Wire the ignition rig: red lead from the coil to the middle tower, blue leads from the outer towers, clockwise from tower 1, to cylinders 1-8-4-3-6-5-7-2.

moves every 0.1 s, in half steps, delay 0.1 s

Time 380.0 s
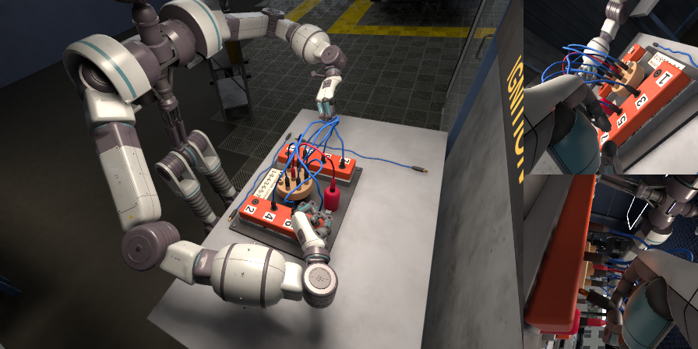C544 R524666373561525575432468566000t524549632i528568635m509556577e407646342 L548661481515591462549527583006t524461633i526423635m509446593e498600615

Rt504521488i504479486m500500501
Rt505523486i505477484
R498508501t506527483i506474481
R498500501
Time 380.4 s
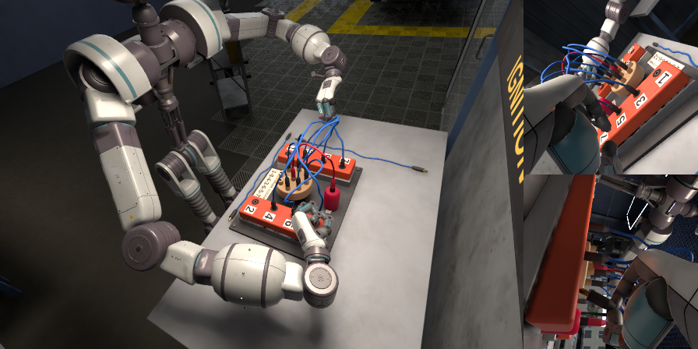C544 R524666374561526575432467566000t523549631i528568634m509556578e407646342 L548661481515591462549527583006t524461633i526423635m509446593e498600615

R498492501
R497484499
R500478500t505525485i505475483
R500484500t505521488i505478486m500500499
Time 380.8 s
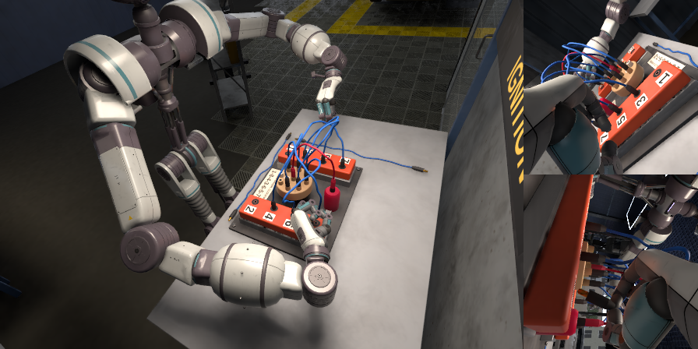C544 R524664374561526575432467566000t524550631i528568634m509556578e406647342 L548661480515591462549526583006t524461633i526423635m509446593e499600616

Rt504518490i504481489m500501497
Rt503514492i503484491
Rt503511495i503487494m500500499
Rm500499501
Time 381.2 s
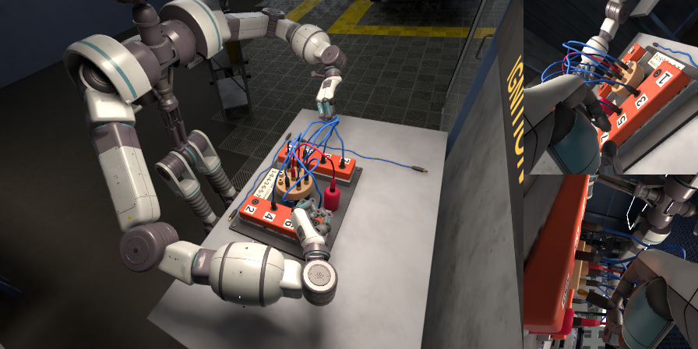C544 R524662374561525575432468566000t524549631i528568634m509557575e406646342 L548661481515591462549527583006t524461633i526423635m509446593e498600616

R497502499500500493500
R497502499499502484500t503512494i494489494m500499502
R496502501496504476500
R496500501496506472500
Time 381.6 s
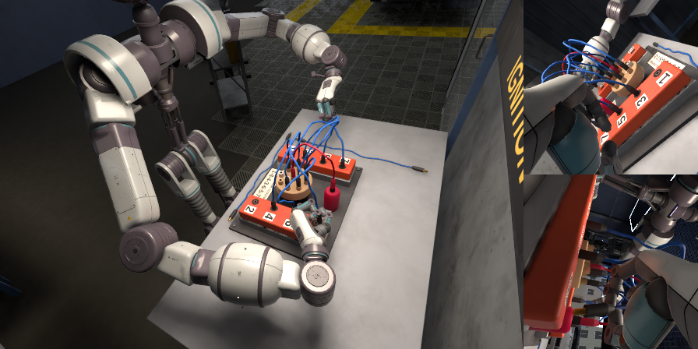C544 R524663374563521575430473567000t521550632i531567635m509556577e405647342 L548661481515591462549527583006t524461633i526423635m509446593e498600616

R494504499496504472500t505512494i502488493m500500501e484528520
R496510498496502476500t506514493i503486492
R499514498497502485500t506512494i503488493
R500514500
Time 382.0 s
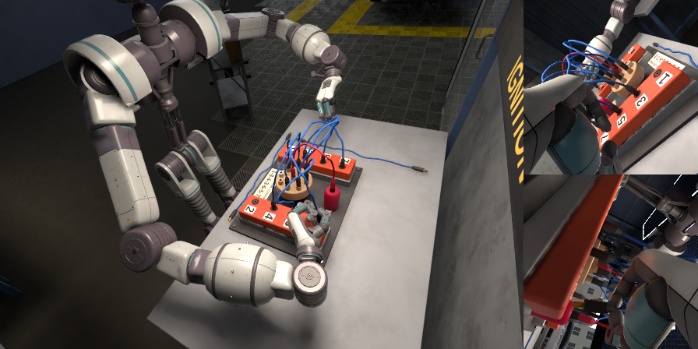C544 R523663373568511573428488569000t520550631i528567635m509556578e402651345 L548661481515591462549527583006t524461633i526423635m509446593e498600616

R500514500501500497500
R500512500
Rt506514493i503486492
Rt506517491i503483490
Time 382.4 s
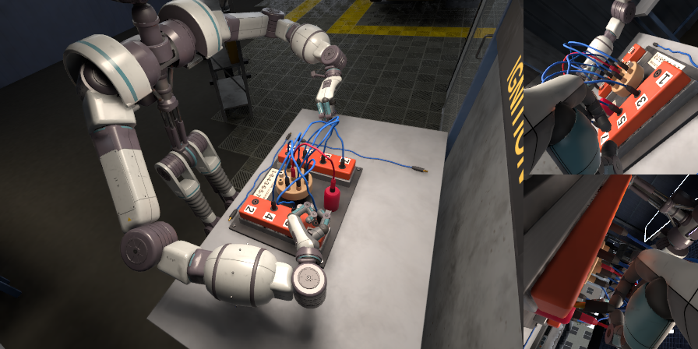C544 R523665373568509572428490569000t520550631i528567634m509556578e402652346 L548661481515591462549527583006t524461633i526423635m509446593e498600616

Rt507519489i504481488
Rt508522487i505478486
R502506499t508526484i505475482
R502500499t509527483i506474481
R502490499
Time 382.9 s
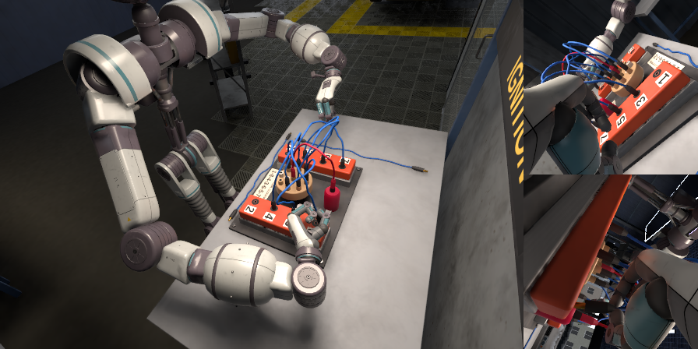C544 R523665373568510572428490569000t520551631i528567634m509556578e402652346 L548661481515591462549527583006t524461633i526423635m509446593e498600615

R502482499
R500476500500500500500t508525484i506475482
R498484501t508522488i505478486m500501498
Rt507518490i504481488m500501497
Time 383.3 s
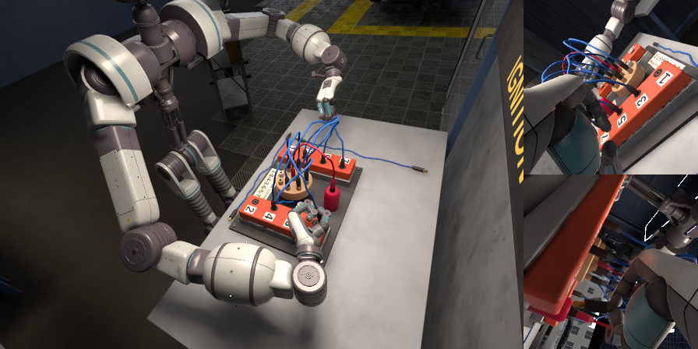C544 R523661373568510572429490569000t521551631i528567634m509556578e401652345 L548661480515591462549526583006t524461633i526423635m509446593e498599616

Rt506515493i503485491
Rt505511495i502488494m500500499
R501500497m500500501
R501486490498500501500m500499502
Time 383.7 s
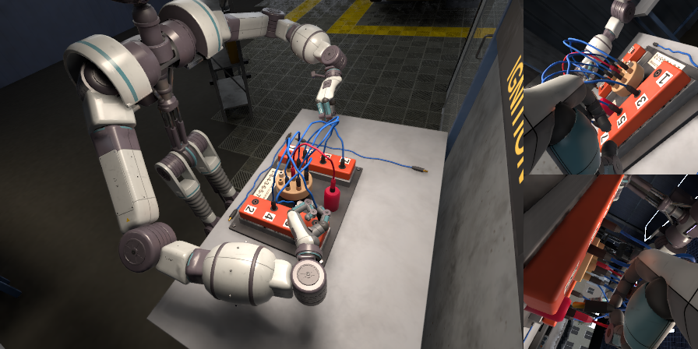C544 R523661373568510572428490569000t520550631i528567634m509557576e401652345 L548661480515591462549526583006t524461633i526423635m509446593e498600616

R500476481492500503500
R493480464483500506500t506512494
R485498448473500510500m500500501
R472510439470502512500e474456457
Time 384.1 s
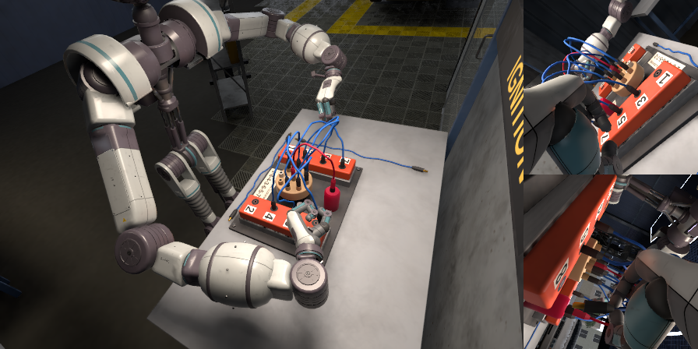C544 R522658368568518571429493570000t520550631i528567635m509556577e401649342 L548661481515591462549527583006t524461633i526423635m509446593e498599616

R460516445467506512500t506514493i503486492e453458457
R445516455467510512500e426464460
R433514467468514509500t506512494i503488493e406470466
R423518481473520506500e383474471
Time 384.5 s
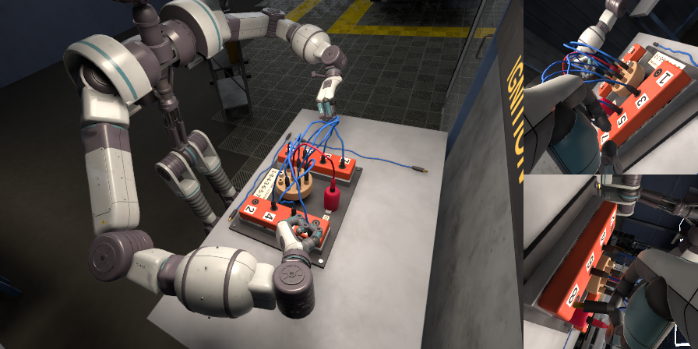C544 R513661357569539561433504574000t520550631i528567634m509556578e392640334 L548661480515591462549527583006t524461633i526423635m509446593e498599616

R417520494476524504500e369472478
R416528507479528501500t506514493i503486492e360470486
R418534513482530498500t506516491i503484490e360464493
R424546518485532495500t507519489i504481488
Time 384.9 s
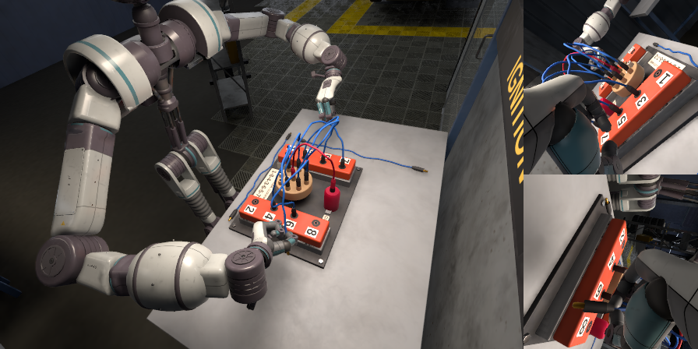C544 R495668355579550536450518584000t521550631i528567634m509556578e359632328 L548661480515591462549527583006t524461633i526423635m509446593e498600616

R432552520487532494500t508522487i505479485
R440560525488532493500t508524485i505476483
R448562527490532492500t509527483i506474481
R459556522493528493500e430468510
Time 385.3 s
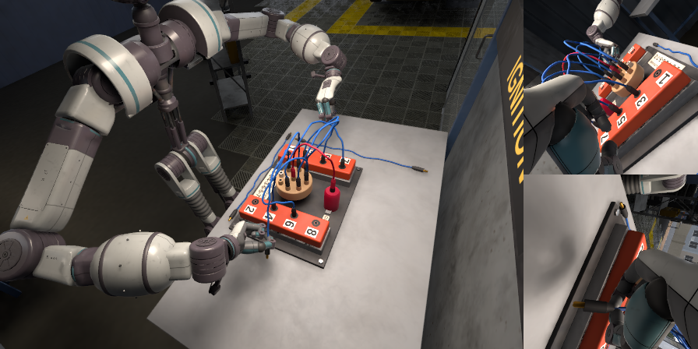C544 R484678359586549515468528591000t521550631i528567634m509556578e341627330 L548661481515591462549527583006t524461633i526423635m509446593e498600616

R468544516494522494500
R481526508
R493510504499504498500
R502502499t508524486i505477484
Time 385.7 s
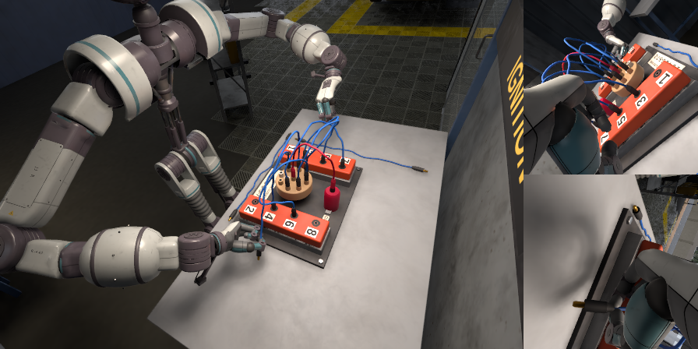C544 R478685361589546502481532593000t521550631i528567634m509556578e330621331 L548661481515591462549527583006t524461633i526423635m509446593e498600616

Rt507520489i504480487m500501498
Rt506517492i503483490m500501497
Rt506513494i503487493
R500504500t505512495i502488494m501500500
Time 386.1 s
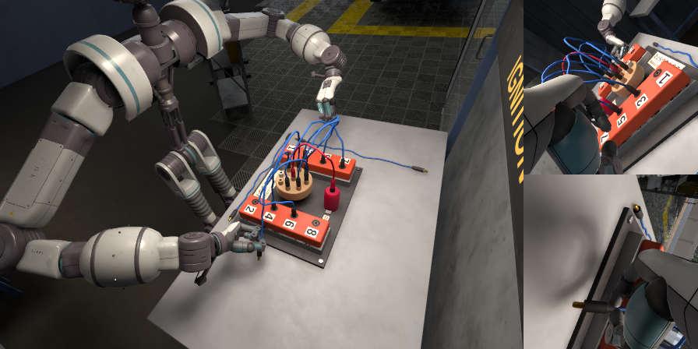C544 R479685361589546502481532593000t521550631i528567634m509557576e330621331 L548661481515591462549526583006t524461633i526423635m509446593e498600616

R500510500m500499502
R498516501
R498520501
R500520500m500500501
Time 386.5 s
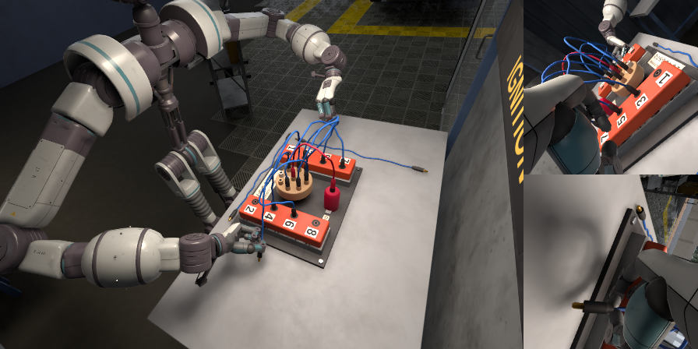C544 R479688361589546502481532593000t521550632i529567635m509556577e330623332 L548661481515591462549526583006t524461633i526423635m509446593e498600616

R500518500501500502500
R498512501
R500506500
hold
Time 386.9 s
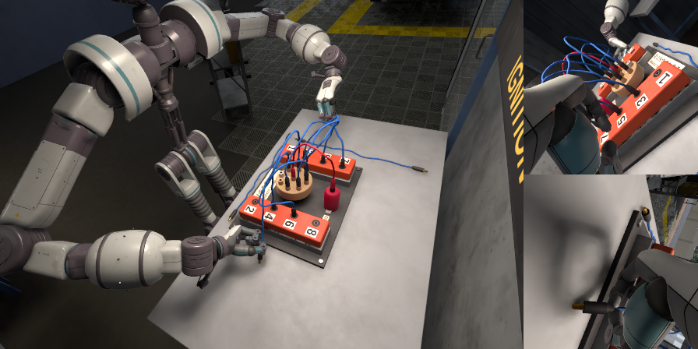C544 R478691361589546502481531593000t521550632i530567635m509556578e330625333 L548661481515591462549526583006t524461633i526423635m509446593e498600616

hold
hold
Rt505510495i501489493m500499502
Rt504501498i499498497m500499506
Rt503490502i497508500m500498510
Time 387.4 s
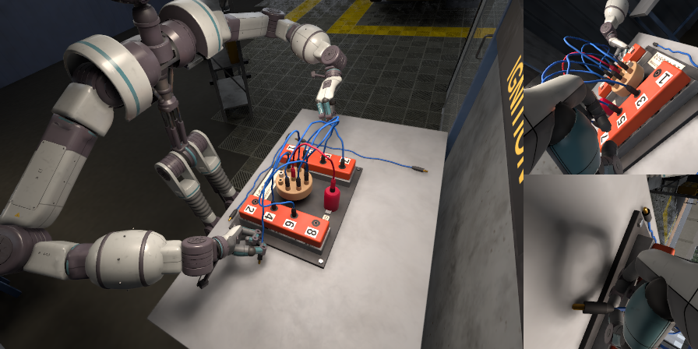C544 R478691361589546502481532593000t521550632i531567635m509556578e330625333 L548661481515591462549526583006t524461633i526423635m509446593e498600616

Rt503486503i495514501m500500507
Rt503486503i497514501m500500508
Rt500493501i497508501m500500506
Rt500498499i498502500
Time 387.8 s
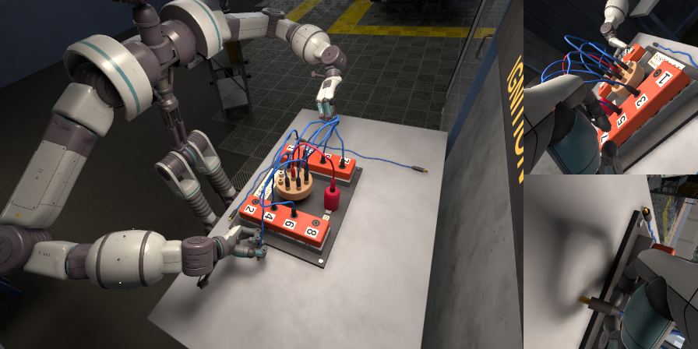C544 R478691361589546502481531593009t524537634i528579635m509555588e330625333 L548661481515591462549527583006t524461633i526423635m509446593e498600616

Rt500501499
hold
hold
R488482503t500502500i500498500
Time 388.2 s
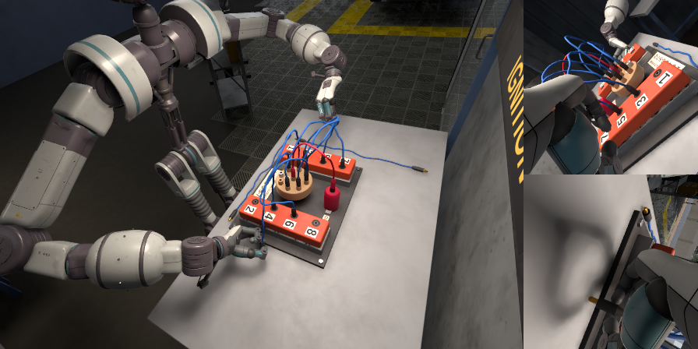C544 R478691361589546502481531593011t524536633i526581635m509554593e330625333 L548661481515591462549526583006t524461633i526423635m509446593e498600616

R476466504i500497499
R464460504t501510496i502489495m500500498
R459470507499498498500t500501500i500498500m500500501
R473482506t500503499i500496499m500500499
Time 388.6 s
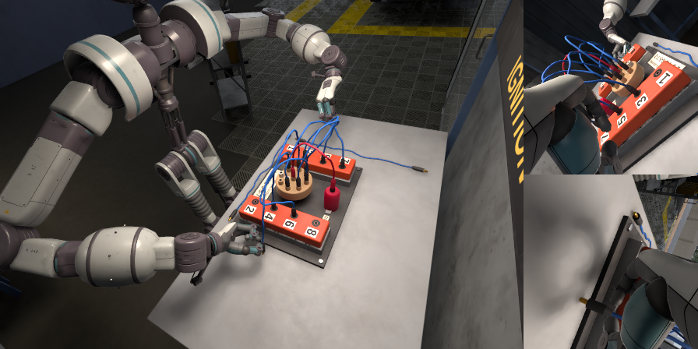C544 R474686362588547502481532593006t524539633i526577634m509554592e326618331 L548661481515591462549527583006t524461633i526423635m509446593e498600616

Rt501509497i502491497m500500497
Rt500497501i500502501m500500501
Rt499496502
Rt499493503
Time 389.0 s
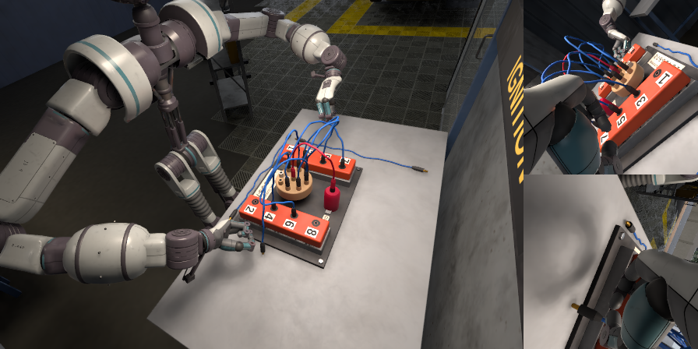C544 R471683363589546503481532593000t525546630i528569632m509554590e324613330 L548661481515591462549527583006t524461633i526423635m509446593e498600616

hold
R502506499502500503500
R507518496505502511500
R515530493508502516500
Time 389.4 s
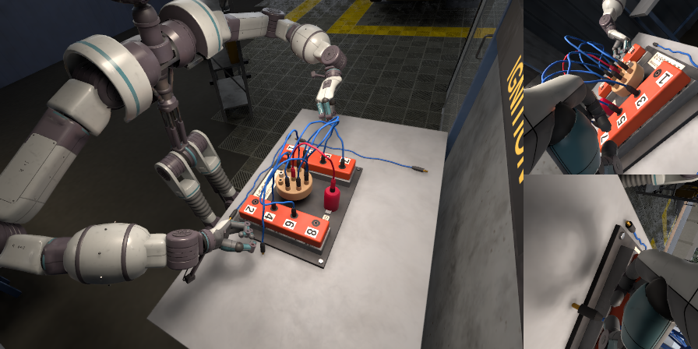C544 R471684362589546503481532593006t524539633i527577635m509554593e324613330 L548661481515591462549526583006t524461633i526423635m509446593e498600616

R521534491509502518500
R522528493510502515500e536536500
R523518499505500508500
R521510503502500503500
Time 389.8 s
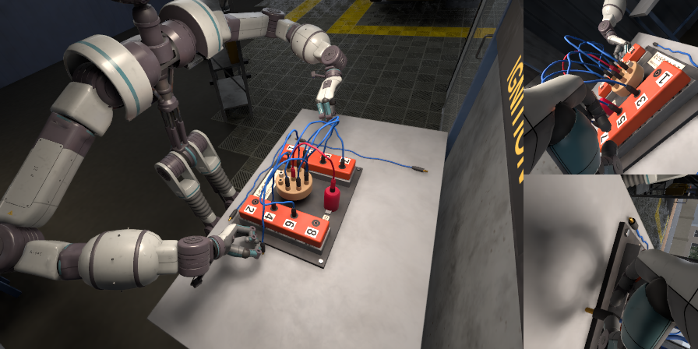C544 R474690361583556505479523595006t524539633i527577635m509554593e330621331 L548661480515591462549526583006t524461633i526423635m509446593e499600616

R517506504
R511500502
hold
hold
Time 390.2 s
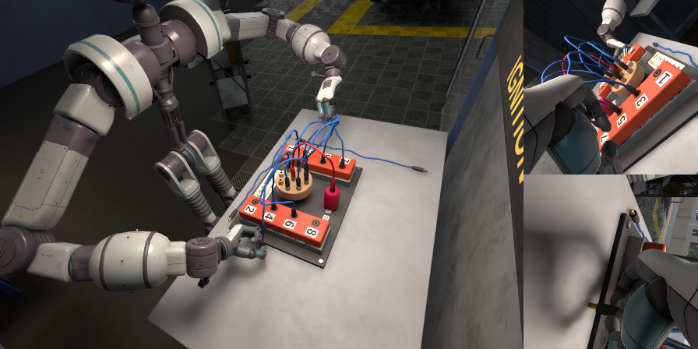C544 R478692362582557505479522595006t524539633i527577635m509554593e334625331 L548661481515591462549526583006t524461633i526423635m509446593e498600616

R500500500
hold
Rt500505500i500497501
Rt500507500i500496501
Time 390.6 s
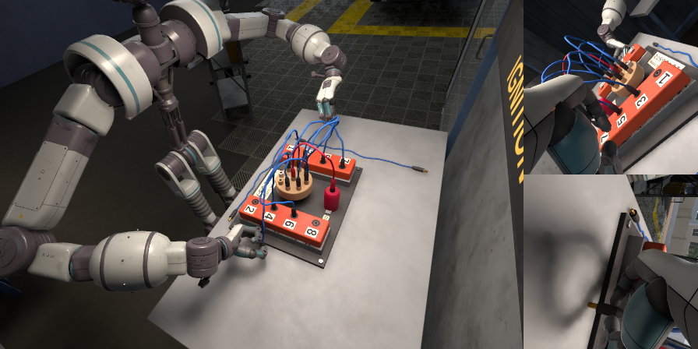C544 R478692362582557505479522595006t524539633i527577635m509554593e334625331 L548661481515591462549526583006t524461633i526423635m509446593e498600616

Ri500495500
Rt501504498i501495498m500500499
Rt502515491i503484490m500500497
Rt504525484i506475483m500499496
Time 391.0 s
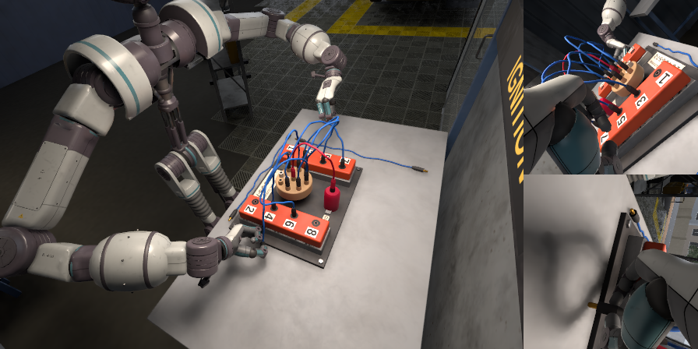C544 R478692361582557505479522595001t524543634i527575636m509554593e334625331 L548661481515591462549526583006t524461633i526423635m509446593e498600616

Rt504528482i506473481m500499496
Rt505528483i506473482m500500496
Rt505527484m500500496
Rm500500496
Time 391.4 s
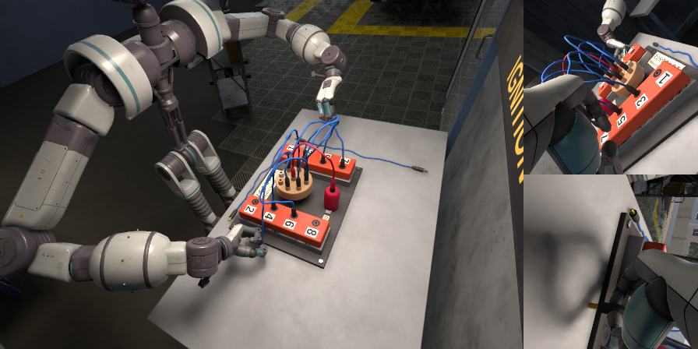C544 R478692361582557505479522595000t523546631i527574635m509554588e334625331 L548661481515591462549526583006t524461633i526423635m509446593e498600616

Rm500500496
R500494500
R500480500m500500496
R506462498502498499500
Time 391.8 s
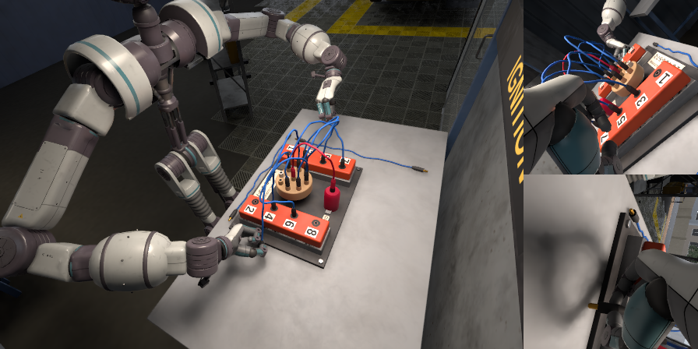C544 R478691361582557505479522595000t523546631i527574635m509554583e334625331 L548661481515591462549526583006t524461633i526423635m509446593e498600616

R519450500504492499500
R539442501512486500500m500501498
R563438502518478498500
R582436502522472497500
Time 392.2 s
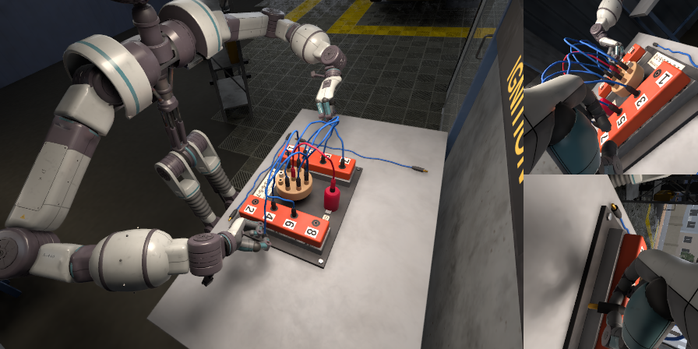C544 R483680362582556514472517595000t523546631i527574635m509554580e337625330 L548661481515591462549526583006t524461633i526423635m509446593e498600616

R591438505525470498500m500501499e626560504
R596446512526472500500e639552508
R596454516526472500500e646546512
R594468520524472501500e649538520
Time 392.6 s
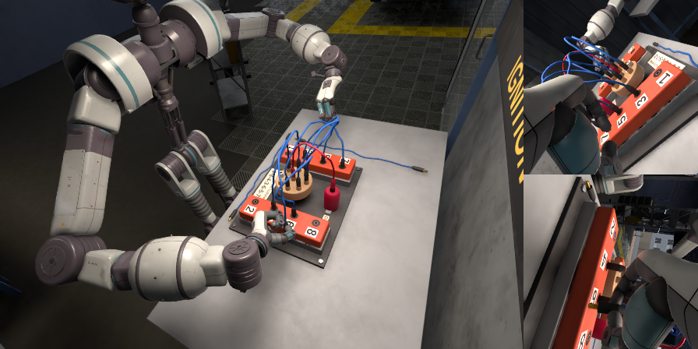C544 R501668365577550540453501588000t523546631i527574635m509555579e362637331 L548661480515591462549526583006t524461633i526423635m509446593e498600615

R591480522524474504500e645530525
R582486523521478503500e630518528
R566496521517482504500
R545494514511488502500
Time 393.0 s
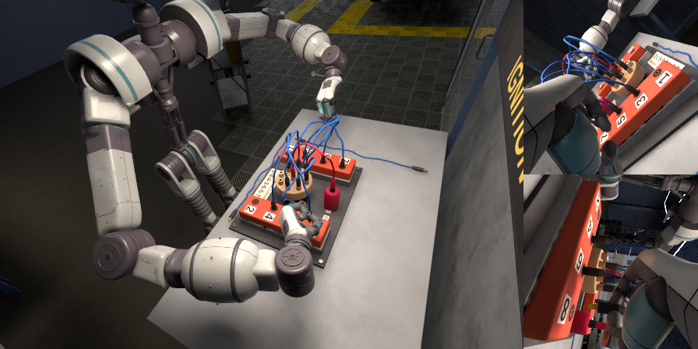C544 R520663370565542563437484576000t523546631i527574635m509555579e397644338 L548661480515591462549526583006t524461633i526423635m509446593e498600615

R519498507
hold
hold
hold
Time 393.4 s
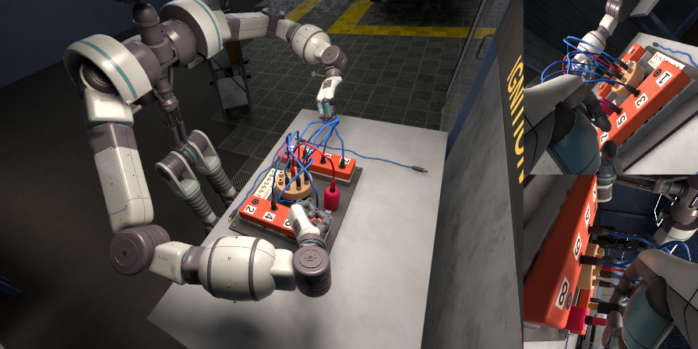C544 R523663371563541566435482574000t523546631i527574635m509555579e401644339 L548661481515591462549526583006t524461633i526423635m509446593e498600615

hold
hold
R502502499
hold
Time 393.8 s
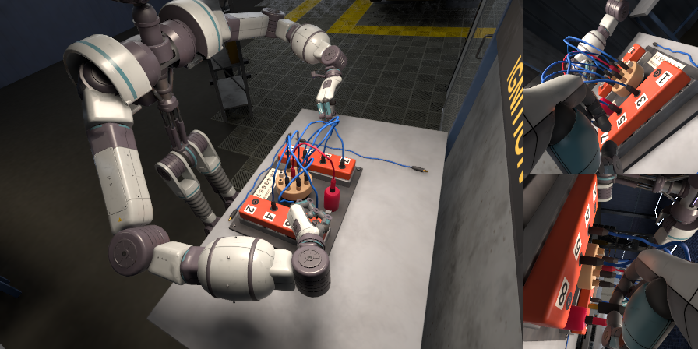C544 R523663371564541565435482574000t523546631i527574635m509555579e401644339 L548661481515591462549527583006t524461633i526423635m509446593e498600616

hold
hold
R499508503501500504500
R499516506500500507500
R500524507500498507500
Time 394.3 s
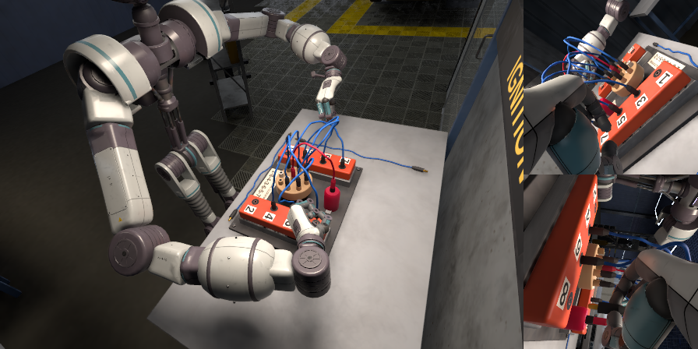C544 R523664371563542565436481574000t523546631i527574635m509555579e401645339 L548661480515591462549526583006t524461633i526423635m509446593e498600616

R501526504
R499526503499500503500
R498524501
R500516500
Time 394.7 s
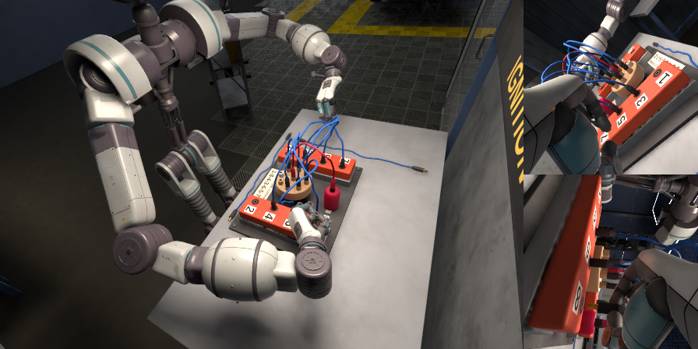C544 R522669372561544566436479574000t523546631i527574635m509555579e402646340 L548661481515591462549526583006t524461633i526423635m509446593e498600616

R500512500
hold
hold
hold
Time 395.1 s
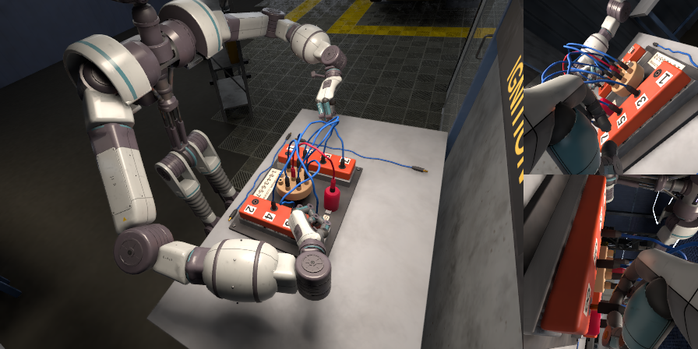C544 R522671372561544566436479574000t523546631i527574635m509555579e402647341 L548661481515591462549526583006t524461633i526423635m509446593e498600616

R502504499
R502508499501500502500
R502510499504500502500
R502512499
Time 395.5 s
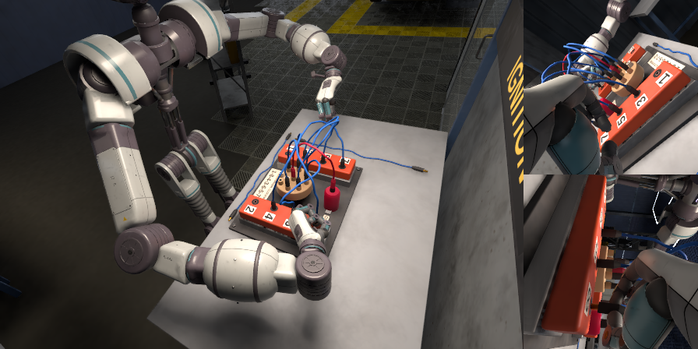C544 R522672372561544566436479574000t523546631i527574635m509555579e403647341 L548661481515591462549526583006t524461633i526423635m509446593e498600615

R502516496501500502500
R502518496501500502500
R502516496
R501520497e502500499
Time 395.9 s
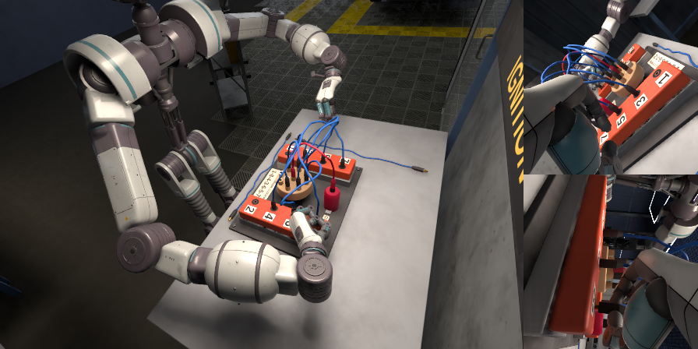C544 R523673372560544566436476573000t522546631i527574635m509555579e403647342 L548661481515591462549527583006t524461633i526423635m509446593e498600615

R502522496
R502526496
R503522498
R504520495
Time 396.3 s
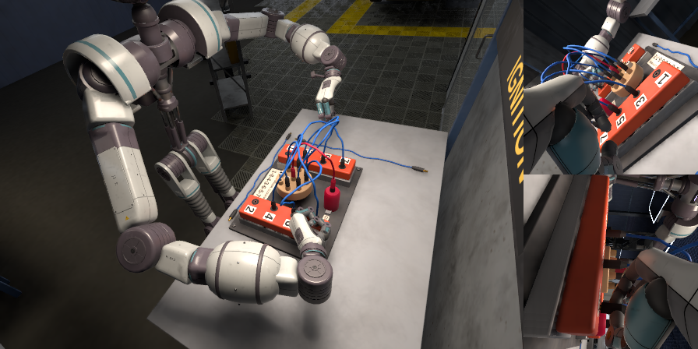C544 R522675372560544566436476573000t519547630i527575635m509555579e404647342 L547661481515591462549527583006t524461633i526423635m509446593e498600615

hold
R504520495
hold
hold
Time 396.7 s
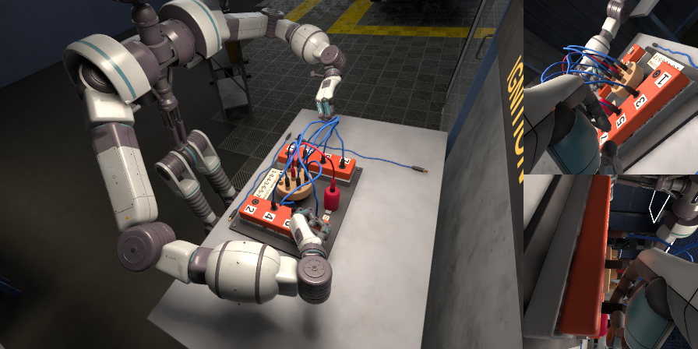C544 R522676372560544566437476574000t519548629i527575635m509555579e404647342 L547661481515591462549527583006t524461633i526423635m509446593e498600615

R504508495
R502498496
R502496496
hold
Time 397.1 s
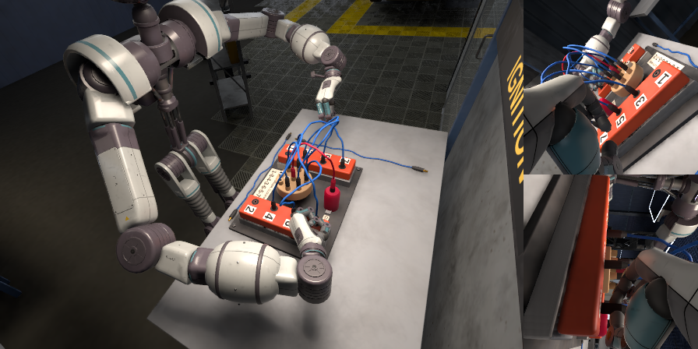C544 R522675372560545566437476574000t519547630i527575635m509555579e403648342 L548661481515591462549527583006t524461633i526423635m509446593e498600615

R502498496502500499500
hold
R500500500500500500500
hold
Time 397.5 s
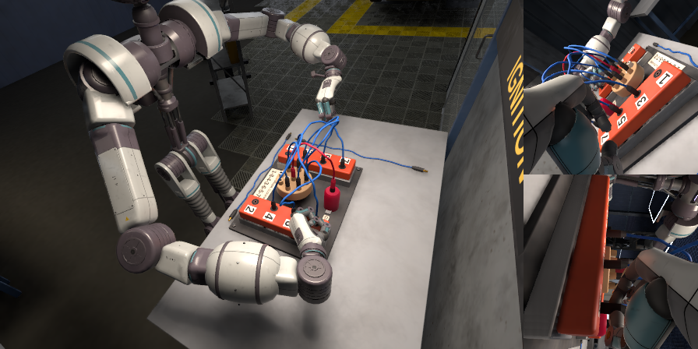C544 R522675372560544566437476574000t520547630i527574635m509555579e403648342 L548660481516591462549526583006t524461633i526423635m509446593e498599616

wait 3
R500500500
hold
hold
Rt508524486i506473482
R502500499t503512494i502486493
R502500496t500499500i500499500
R504500495502500499500i501500500
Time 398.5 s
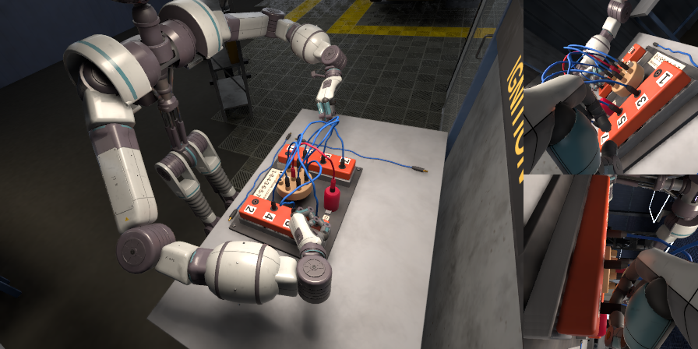C544 R522675372560544566437476574000t520547630i527574635m509555579e403648342 L548661480515591462549526583006t524461633i526423635m509446593e498599616

Ri501500500
Rt500499500i500499499
Rt500498500i500499499
Rt500497500i500500499
